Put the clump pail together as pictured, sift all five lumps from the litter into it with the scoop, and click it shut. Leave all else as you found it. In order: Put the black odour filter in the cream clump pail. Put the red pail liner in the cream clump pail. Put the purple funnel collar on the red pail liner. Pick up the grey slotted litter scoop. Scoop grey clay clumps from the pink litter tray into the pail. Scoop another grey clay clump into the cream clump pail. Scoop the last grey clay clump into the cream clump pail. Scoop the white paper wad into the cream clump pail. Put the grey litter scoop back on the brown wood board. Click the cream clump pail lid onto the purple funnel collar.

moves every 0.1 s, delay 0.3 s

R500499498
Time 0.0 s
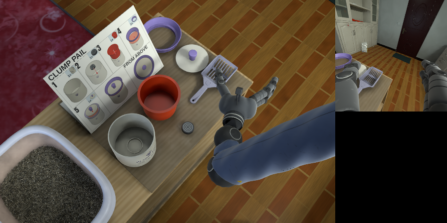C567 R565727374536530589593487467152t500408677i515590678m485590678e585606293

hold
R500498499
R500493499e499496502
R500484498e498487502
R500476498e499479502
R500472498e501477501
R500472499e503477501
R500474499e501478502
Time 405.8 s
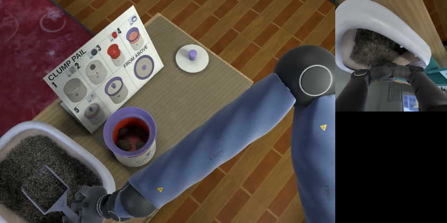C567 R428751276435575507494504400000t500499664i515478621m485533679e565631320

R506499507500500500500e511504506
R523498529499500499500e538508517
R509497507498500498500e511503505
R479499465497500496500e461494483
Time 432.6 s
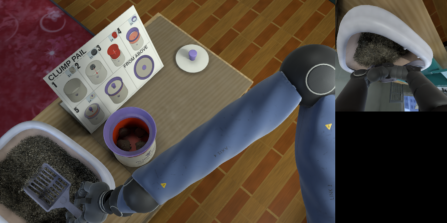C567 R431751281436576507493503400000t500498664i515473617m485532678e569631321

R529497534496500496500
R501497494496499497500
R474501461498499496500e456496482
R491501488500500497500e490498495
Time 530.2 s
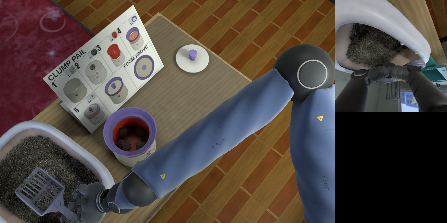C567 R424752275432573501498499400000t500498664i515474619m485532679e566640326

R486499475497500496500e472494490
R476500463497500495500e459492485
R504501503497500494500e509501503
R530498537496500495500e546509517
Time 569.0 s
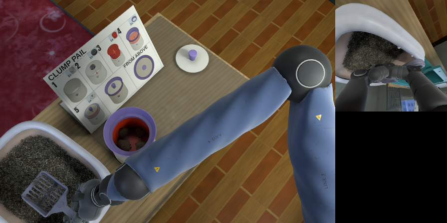C567 R428752277442581493498490400000t500498664i515474619m485532679e569643329

hold
hold
hold
hold
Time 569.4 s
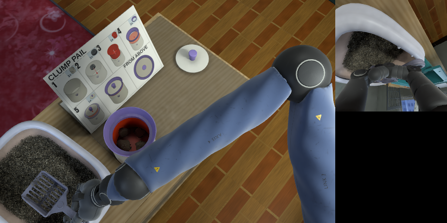C567 R428752277442581493498490400000t500498664i515474619m485532679e569643329

hold
hold
hold
hold
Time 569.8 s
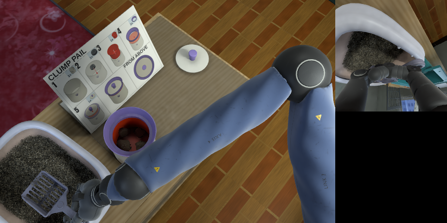C567 R428752276442581493498490400000t500498664i515474619m485532679e569643329

hold
hold
hold
hold
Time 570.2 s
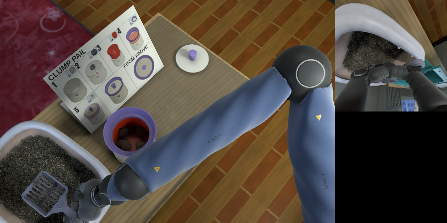C567 R428752276442581493498490400000t500498664i515474619m485532679e569643329

hold
hold
hold
hold
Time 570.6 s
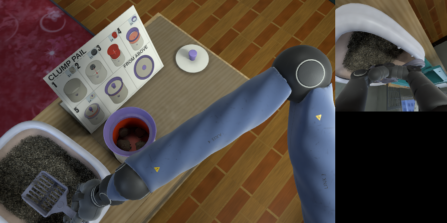C567 R428752276442581493498490400000t500498664i515474619m485532679e569643329

hold
hold
hold
hold
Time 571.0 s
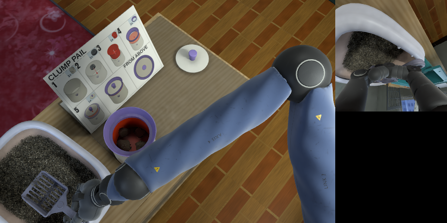C567 R428752276442581493498490400000t500498664i515474619m485532679e569643329

hold
hold
hold
hold
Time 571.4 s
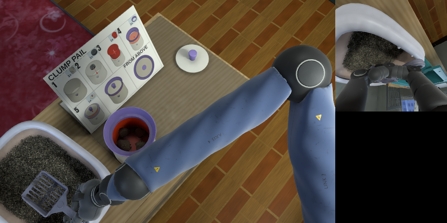C567 R428752276442581493498490400000t500498664i515474619m485532679e569643329

hold
hold
hold
hold
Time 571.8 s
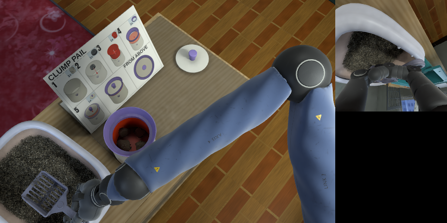C567 R428752276442581493498490400000t500498664i515474619m485532679e569643329

hold
hold
hold
hold
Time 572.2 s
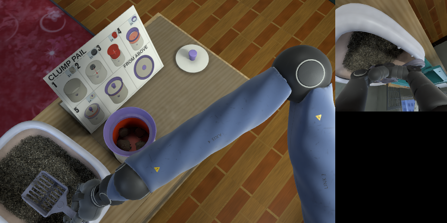C567 R428752276442581493498490400000t500498664i515474619m485532679e569643329

hold
hold
hold
R500492501496500494500
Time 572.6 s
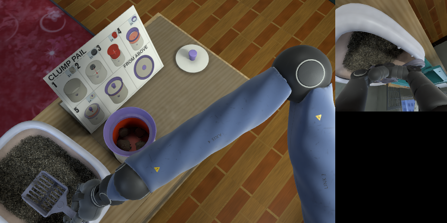C567 R428752276442581493498490400000t500498664i515474619m485532679e569643329

R500486503491500488500
R500482504489500485500
R500482504489500484500e490493493
R500481504489500484500e486493492
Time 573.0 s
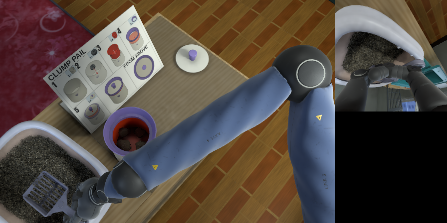C567 R428751277446584490497487401000t500498664i515474619m485532679e569643328

R500481504488500484500e483495492
R501483504488500484500
R500483504489499484500
R500483504489499484500
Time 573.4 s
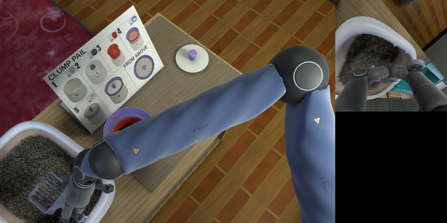C567 R429744279465591476492472404000t500498664i515474619m485532679e565640326

R500483504489500484500
R501484504489500484500
R500484504489500484500
R500484504489499484500
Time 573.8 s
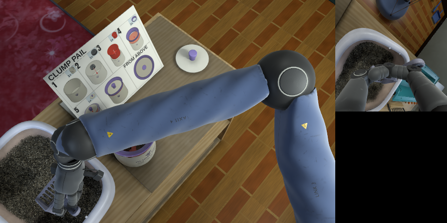C567 R430737281488590459483457411000t500498664i515474619m485532679e555638321

R500484503489499484500
R500485502489499484500
R501485503488500484500
R500485503488500484500
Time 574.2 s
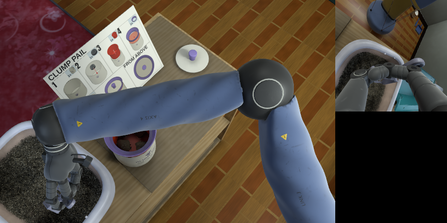C567 R431730284507583444473448419000t500498664i515474619m485532679e542635313

R500485503489499484500
R500486502490499484500e456494456
R501488503490499485500e467504473
R503495504491499487500e477514491
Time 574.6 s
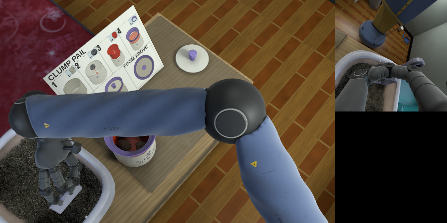C567 R431725285521571432462442428000t500498664i515474619m485532679e529632303

R503504503492500489500e484520503
R502518501495500492500e491526515
R501529499497500495500e491527515
R501535498498500498500e489527512
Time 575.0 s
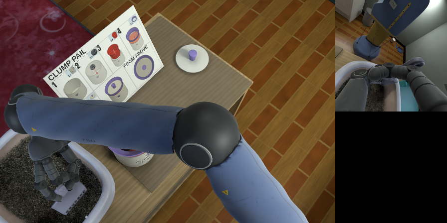C567 R432721287534556424452441435000t500498664i515474619m485532679e516631291

R500535497499500499500
R500531498
R500527498501500501500
R501523498
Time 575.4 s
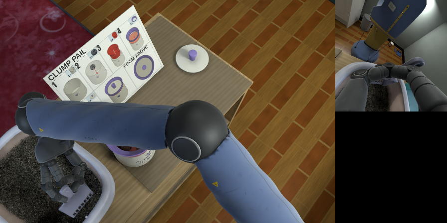C567 R432735287538549422448441438000t500498664i515474619m485532679e512642297

R501522498502501502500
R501520498502501502500
R502517498503502504500
R505512497506504508500
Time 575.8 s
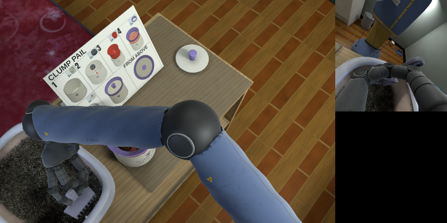C567 R433746286537551422449441438000t500498664i515474619m485532679e511648300

R509505497509507511500
R510500498511510512500
R509501499511511512500e558521549
R506502501511512511500e556530547
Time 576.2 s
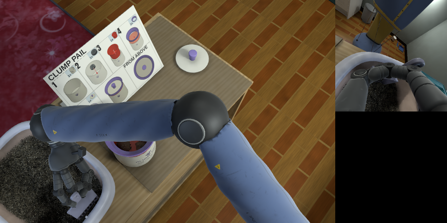C567 R434752286528559424451441436000t500498664i515474619m485532679e522650310

R503503502511513510500i500501500e553531541
R499503502511514509500i500502500
R496503499510514509500i500503500
R492505497511514508500
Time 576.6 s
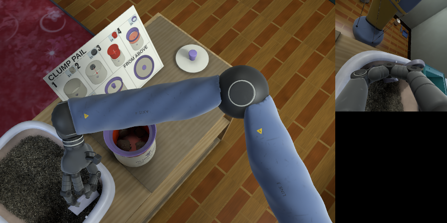C567 R437754286509572431450444435000t500498664i515474619m485532679e541656325

R488506497512514508500
R483509496513512508500i500501502
R481511497514509509500
R480511499515506508500
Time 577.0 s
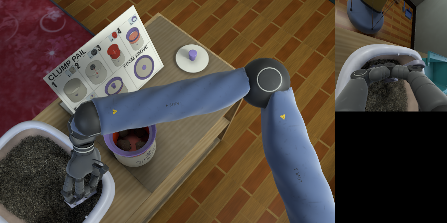C567 R433757286486583446442448437000t500498664i515476618m485532679e559666336

R480511502514504508500
R480512503513502507500e488494494
R481513504513501507500
R482511503515500507500
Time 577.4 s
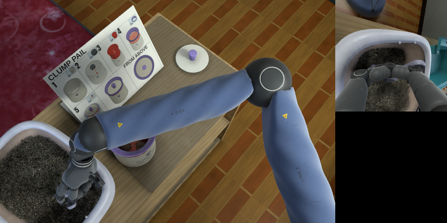C567 R425763287473589464441455433000t500498664i515476619m485532679e557665335

R484512501516500508500i500498499
R486512499517500508500i500496499
R488511497518500509500i500494498
R487508498519499510500i500495498e486491490
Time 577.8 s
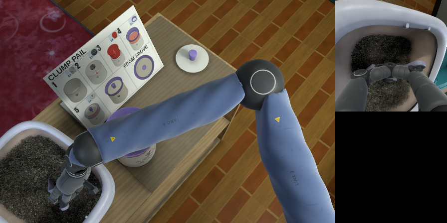C567 R418768289466592479444462426000t500498664i515477620m485532679e553663333

R485504501518497510500
R482499503517496509500i500500499
R481497506517494509500
R482493505516492510500
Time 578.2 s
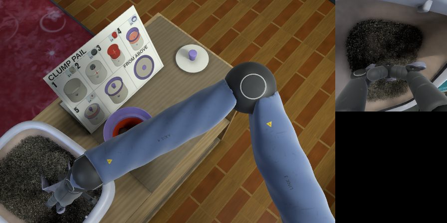C567 R411773290455589503450477417000t500498664i515472619m485532679e545659328

R486490504515490510500e500496498
R491488504513489509500
R493486503511488508500
R497491502507492505500
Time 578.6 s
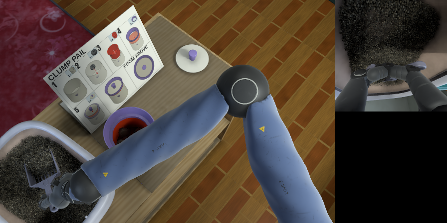C567 R403771293443581515461490408000t500498664i515472619m485532679e542657326

R499496500
Ri500503501
Ri500505501
Ri500507501
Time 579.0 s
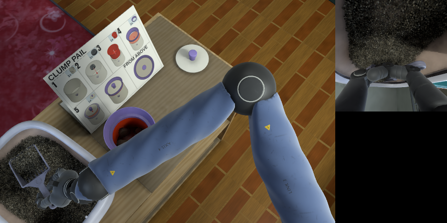C567 R401767295436575516472497404000t500498664i515472619m485532679e545656327

R501496499501498501500i500507502
R500489501503492503500i500504502
R501482503505486504500i500500503
R502477504504482504500e529501512
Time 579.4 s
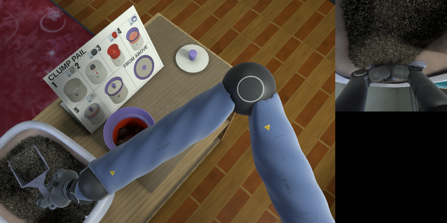C567 R401767295436575516473498404000t500499664i515478619m485532679e545656327

R502478502502483503500
R501486501501490502500
hold
hold
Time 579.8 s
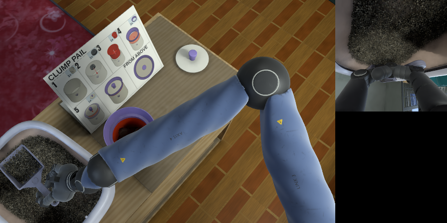C567 R402760296431572504495501400000t500499664i515478621m485532679e555655331

hold
hold
hold
hold
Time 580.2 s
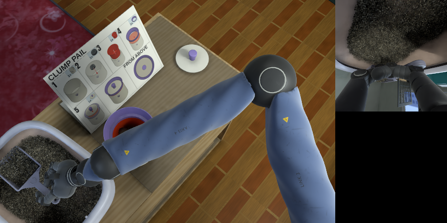C567 R402759296430572502498501400000t500499664i515478621m485532679e557656331

R495498491
R492498487
R506499505500500499500e507502503
R520499524499500498500e526503510
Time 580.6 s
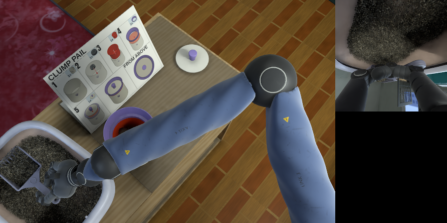C567 R402759296430572503498501400000t500499664i515478621m485532679e557656331

R506498502498500497500e503500501
R485498470496500496500e470497488
R498500488496500493500i500496497e490498496
R526500527496500493500i500494496e529502511
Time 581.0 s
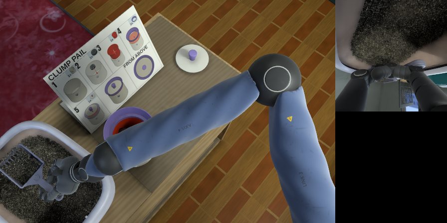C567 R404759298432573501498499400000t500499664i515478621m485532679e559656332

R515498510495500494500i500494497e508501503
R485500468495500494500i500494496e466498487
R491501483i500497498e483500494
R519500527i500499499e528504512
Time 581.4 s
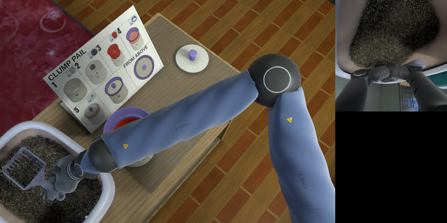C567 R408759298439579496497492400000t500498664i515473618m485532679e559654331

R511497513e513504507
R482498470e470501489
R490501485e486501495
R519499528i500504501e530506513
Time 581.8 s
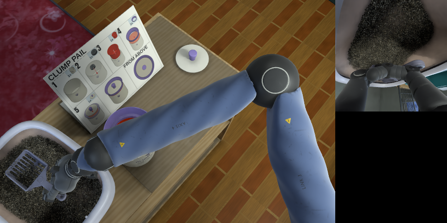C567 R409760299442581495497491400000t500498664i515472618m485532679e558653331

R515496518i500505501e519505510
R487499477e477502493
R480501472i500501501e474500491
R497500498i500499500e501502501
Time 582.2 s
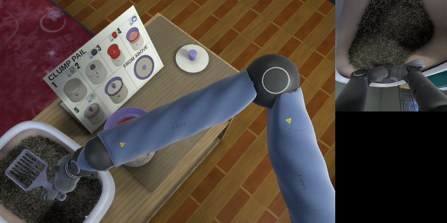C567 R409759300442581495497491400000t500498664i515473619m485532679e558653331

R510497512i500497500
hold
hold
hold
